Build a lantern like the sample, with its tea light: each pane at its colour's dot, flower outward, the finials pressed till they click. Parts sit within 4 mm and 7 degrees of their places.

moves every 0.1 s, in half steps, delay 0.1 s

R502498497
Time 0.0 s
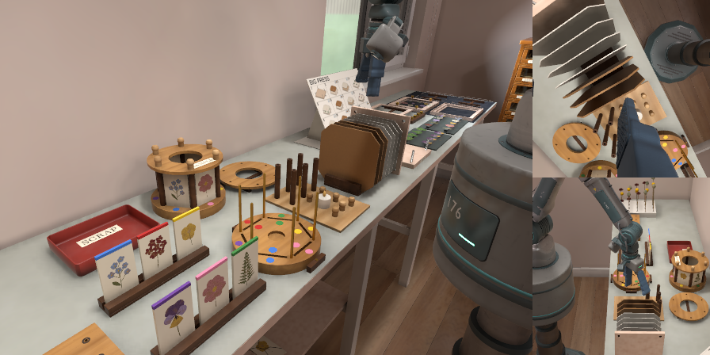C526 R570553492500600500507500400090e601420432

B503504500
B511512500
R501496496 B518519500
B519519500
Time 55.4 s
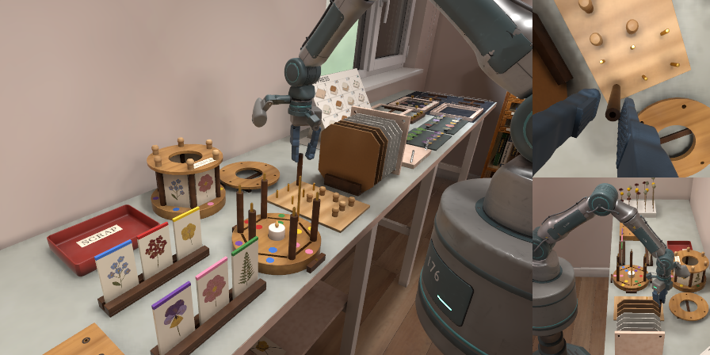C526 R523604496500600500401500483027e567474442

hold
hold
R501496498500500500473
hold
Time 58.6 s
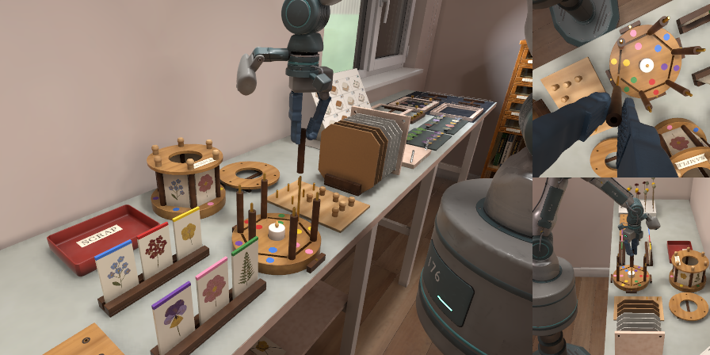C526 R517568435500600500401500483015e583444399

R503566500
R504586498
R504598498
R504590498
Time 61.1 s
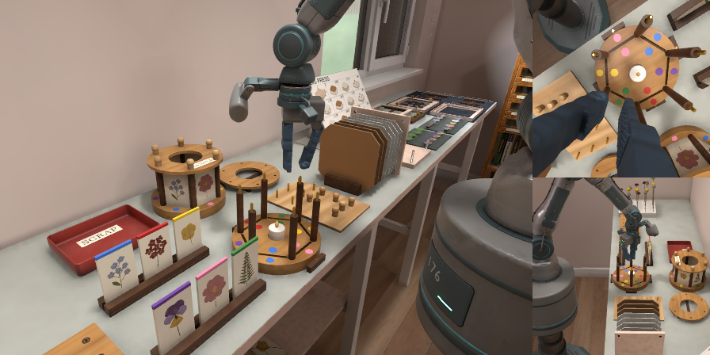C526 R511580426500600501400500499018e573448399

R453500406499542502500
R456506406499542502500
R455512407497542500500
R455518407497540500500
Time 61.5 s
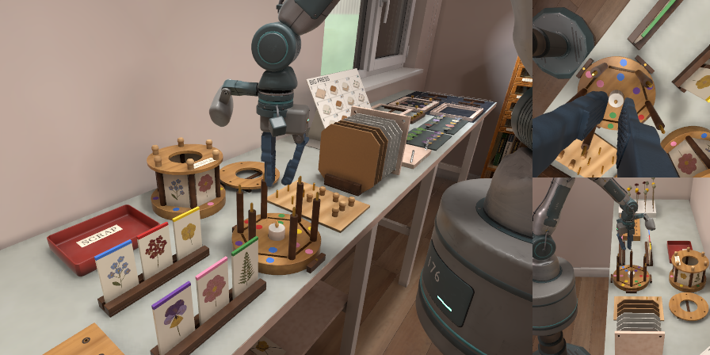C526 R500581403500600501406500533018e567450389

R455524410499540502500
R461534416499536502500
R466540427499532502500
R477540452499522502500
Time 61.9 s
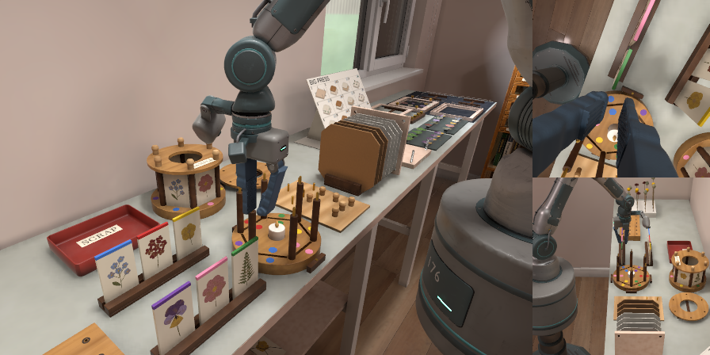C526 R491587384501600501419500558018e557455381

R489532478499510502500
R499516494
R501504498
hold
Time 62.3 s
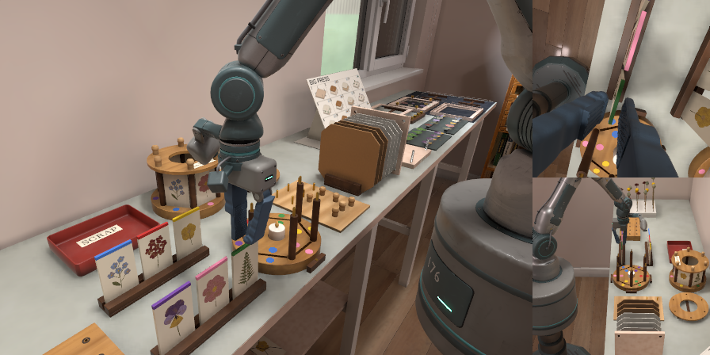C526 R488593379500600501423500564018e554458380

hold
R503510502
R506524502497500500500
R506536499
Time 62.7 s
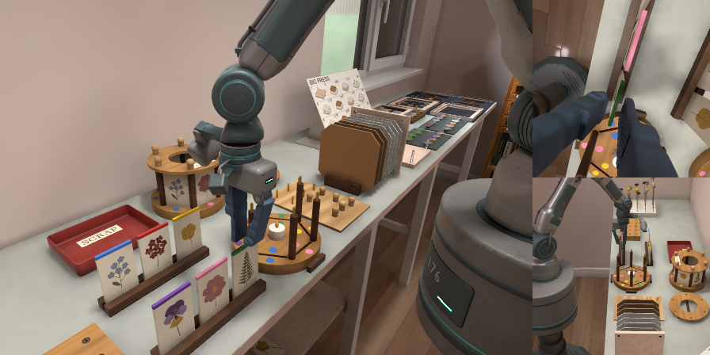C526 R489596380500600500423500564018e552459380

R504540498
R504536498
R506526499500500500482
R506512499
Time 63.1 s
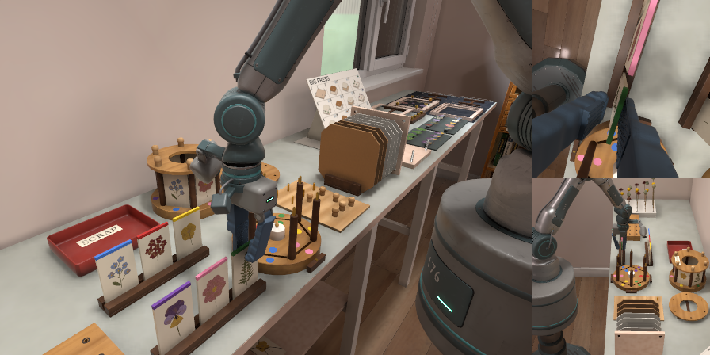C526 R489603379500600499423501564018e548463380

hold
hold
hold
hold
R501494498
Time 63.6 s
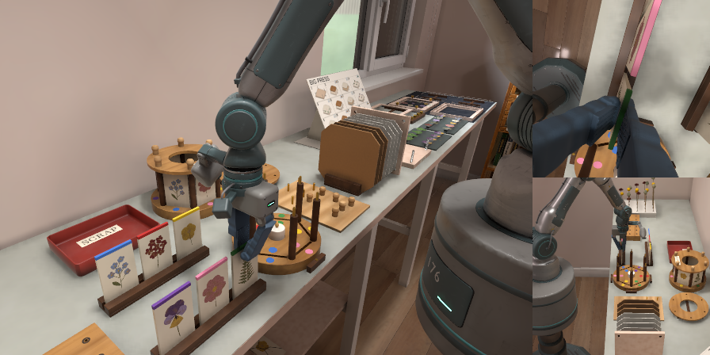C526 R489604379500600499423501564004e547463380

R501472498
R502446501
R502416501
R502400504500496500500
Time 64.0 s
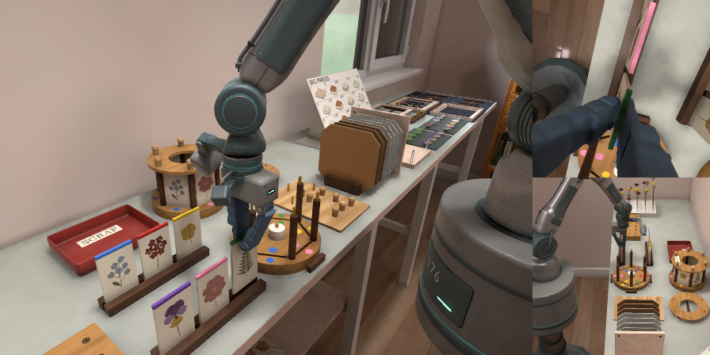C526 R489594379500600499423500564004e554458380

R508400520500480500500
R515414538501460498500
R521430554501444498500
R523444565500434500500
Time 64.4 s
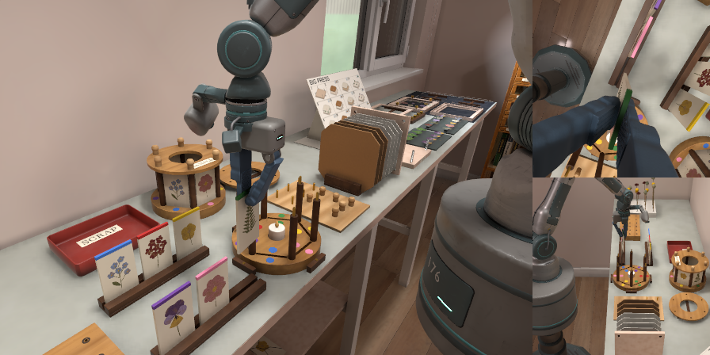C526 R492575386500600499409500541004e566450383

R525456569500430500500
R525464569500428500500
R525470569502428501500
R525472569502426501500
